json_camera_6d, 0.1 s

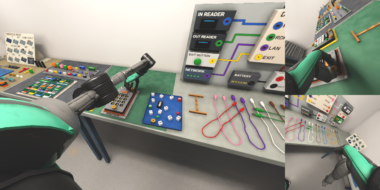R 482 149 22, 2 77 64, 79 -40 46, 96, tips 15 -12 123, 21 106 124, 4 106 125, -13 107 122, -28 104 102. L -65 -46 769, 4 76 65, 99 3 -10, 19, tips 15 -28 124, 24 -61 125, 7 -63 126, -9 -40 66, -22 -39 60. Base. Camera 505, -3 -77 -64
{"right": {"position": [0.482, 0.149, 0.022], "rotation": [-0.611, -0.495, 0.618, 0.792, -0.401, 0.461], "gripper": 0.096, "thumb": [0.015, -0.012, 0.123], "index": [0.021, 0.106, 0.124], "middle": [0.004, 0.106, 0.125], "ring": [-0.013, 0.107, 0.122], "little": [-0.028, 0.104, 0.102]}, "left": {"position": [-0.065, -0.046, 0.769], "rotation": [0.095, -0.649, 0.755, 0.995, 0.034, -0.096], "gripper": 0.019, "thumb": [0.015, -0.028, 0.124], "index": [0.024, -0.061, 0.125], "middle": [0.007, -0.063, 0.126], "ring": [-0.009, -0.040, 0.066], "little": [-0.022, -0.039, 0.060]}, "base": [0.000, 0.000, 0.000]}

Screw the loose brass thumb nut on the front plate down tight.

{"right": {"position": [0.481, 0.149, 0.022], "rotation": [-0.611, -0.496, 0.617, 0.792, -0.401, 0.461], "gripper": 0.096, "thumb": [0.015, -0.012, 0.123], "index": [0.021, 0.106, 0.124], "middle": [0.004, 0.106, 0.125], "ring": [-0.013, 0.107, 0.122], "little": [-0.028, 0.104, 0.102]}, "left": {"position": [-0.065, -0.043, 0.769], "rotation": [0.308, -0.625, 0.717, 0.951, 0.172, -0.259], "gripper": 0.001, "thumb": [0.017, -0.047, 0.118], "index": [0.022, -0.055, 0.122], "middle": [0.006, -0.054, 0.121], "ring": [-0.009, -0.040, 0.064], "little": [-0.022, -0.039, 0.058]}, "base": [0.000, 0.000, 0.000]}
